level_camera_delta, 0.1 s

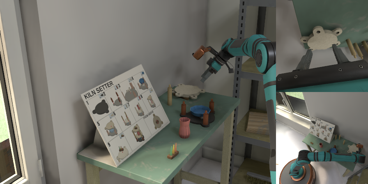R 345 680 1878, -60 79 13, -21 0 -98, 60. Camera 789, -1 37 93, 100 3 0

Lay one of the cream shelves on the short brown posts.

R501533503500499501500
